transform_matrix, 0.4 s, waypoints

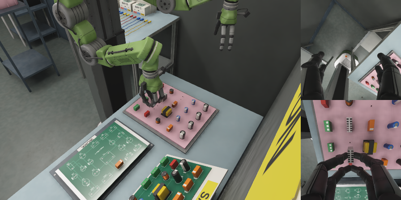R 409 -143 61, 1 0 -100, 100 6 1, 7, tips 18 -11 145, 18 11 146, -18 4 145, -18 -5 145. L 472 295 191, 0 0 -100, 64 -77 0, 126, tips 18 74 147, 18 -74 147, -18 -74 147, -18 74 147. Base. Camera 829 -576 682, -49 50 -71, 73 68 -3
right matrix: -0.060 0.998 0.005 0.409 0.998 0.060 0.000 -0.143 0.000 0.005 -1.000 0.061; gripper: 0.007; thumb: 0.018 -0.011 0.145; index: 0.018 0.011 0.146; middle: -0.018 0.004 0.145; ring: -0.018 -0.005 0.145
left matrix: 0.766 0.643 0.001 0.472 0.643 -0.766 -0.002 0.295 -0.001 0.002 -1.000 0.191; gripper: 0.126; thumb: 0.018 0.074 0.147; index: 0.018 -0.074 0.147; middle: -0.018 -0.074 0.147; ring: -0.018 0.074 0.147
base: 0.000 0.000 0.000

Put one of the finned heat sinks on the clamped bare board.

right matrix: -0.059 0.998 0.001 0.450 0.998 0.059 -0.001 -0.295 -0.001 0.001 -1.000 0.081; gripper: 0.000; thumb: 0.018 0.020 0.125; index: 0.018 -0.033 0.112; middle: -0.018 -0.037 0.111; ring: -0.018 0.037 0.111
left matrix: 0.766 0.643 0.002 0.472 0.643 -0.766 -0.002 0.295 0.000 0.003 -1.000 0.191
